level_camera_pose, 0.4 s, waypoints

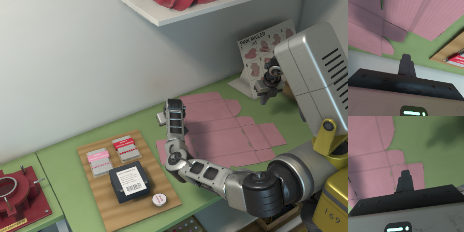R 371 920 1236, -7 97 22, 96 0 27, 0. L -39 970 1166, -13 81 57, -92 11 -37, 0. Base. Camera 1060, -1 63 78, 100 2 0
R593730559493597522596500527000 L490742542487581557408511463000 B500500500

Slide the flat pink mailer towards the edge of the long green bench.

R593743565495597524598500521000
